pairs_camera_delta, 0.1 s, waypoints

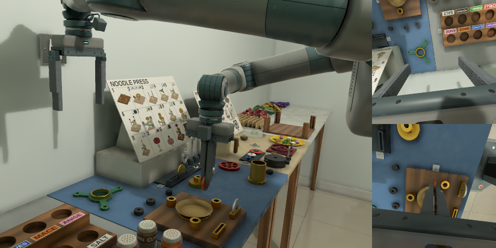R 59 154 892, -5 97 22, 87 15 -47, 4. L -276 -56 800, -5 97 22, -49 17 -85, 128. Base. Camera 449, 5 -97 -22

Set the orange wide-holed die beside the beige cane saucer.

R: position x=+16 y=+29 z=-94 rotation rx=-0.5 ry=+0.4 rz=+0.0 grip=-4 | L: position x=+0 y=+0 z=+1 | base forward=-1 left=+0 turn_left=+0.0
